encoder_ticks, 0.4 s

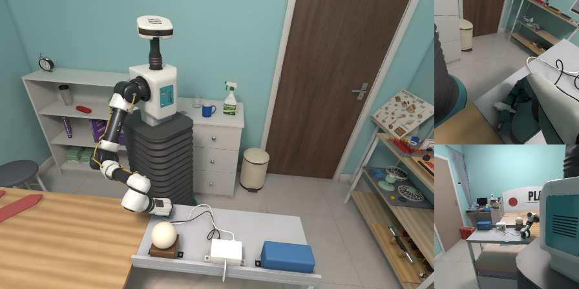R joints 10 38 96 78 -93 -46, 387 -304 -5, -26 15 -95, 48 88 1, 3, tips 18 32 105, 19 57 107, 6 43 74, -10 40 65, -21 39 59. Torso joints 338. Base. Camera 1013 -719 842, -53 65 -54, 75 66 6
2167,2476,3139,2937,989,1521,3,18,32,105,19,57,107,6,43,74,-10,40,65,-21,39,59,338,0,0,2048

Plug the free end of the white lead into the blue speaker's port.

2138,2515,3183,2963,1044,1588,0,21,54,93,24,36,93,7,44,69,-10,40,61,-20,39,56,338,0,0,2048
